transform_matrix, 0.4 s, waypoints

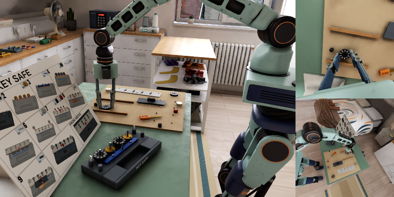R 630 170 31, 0 0 -100, -79 -61 0, 37. Base. Camera 120 995 476, 33 -86 -40, -92 -38 5
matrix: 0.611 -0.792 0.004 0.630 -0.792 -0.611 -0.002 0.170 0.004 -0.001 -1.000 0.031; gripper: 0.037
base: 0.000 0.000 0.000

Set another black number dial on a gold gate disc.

matrix: 0.600 -0.800 0.005 0.622 -0.800 -0.600 -0.002 0.178 0.005 -0.003 -1.000 0.091; gripper: 0.027
